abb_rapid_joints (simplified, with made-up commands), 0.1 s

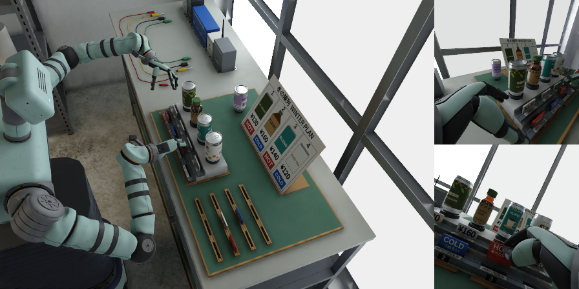R joints 59 30 -50 123 24 -103 119, 554 2 63, 52 35 -78, 86 -17 49, 0, tips 16 52 96, 18 63 107, 3 60 105. L joints 48 73 -16 93 131 -70 36, 579 273 115, -18 -68 -71, -97 26 0, 74, tips 13 5 105, 18 -80 107, 4 -84 106. Torso joints 132. Base. Camera 357 -796 1089, 25 58 -78, 93 -35 4
T_ROB_R: MoveAbsJ [59.4,29.8,-50.2,122.5,23.6,-103.2,118.9], v10, fine, tool0;
T_ROB_R: g_MoveTo 0.0;
T_ROB_R: Set_thumb [16.4,51.9,96.3];
T_ROB_R: Set_index [17.7,62.6,107.2];
T_ROB_R: Set_middle [3.0,59.6,105.5];
T_ROB_L: MoveAbsJ [47.5,73.0,-16.3,92.6,131.0,-69.7,35.9], v10, fine, tool0;
T_ROB_L: g_MoveTo 74.3;
T_ROB_L: Set_thumb [12.9,5.1,104.7];
T_ROB_L: Set_index [17.6,-79.9,106.9];
T_ROB_L: Set_middle [3.5,-83.8,105.5];
Set_torso [131.8];
Set_base [0.0,0.0,0.0];

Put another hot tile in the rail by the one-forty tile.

T_ROB_R: MoveAbsJ [59.5,29.9,-50.2,122.4,23.6,-102.8,118.8], v10, fine, tool0;
T_ROB_R: Set_thumb [16.8,57.3,92.6];
T_ROB_R: Set_index [17.7,59.0,106.7];
T_ROB_R: Set_middle [3.1,56.1,104.5];
T_ROB_L: MoveAbsJ [47.5,73.0,-16.3,92.6,131.0,-69.8,35.9], v10, fine, tool0;
T_ROB_L: g_MoveTo 74.7;
T_ROB_L: Set_thumb [13.0,5.2,104.7];
T_ROB_L: Set_index [17.9,-83.9,105.7];
T_ROB_L: Set_middle [3.6,-84.0,105.5];
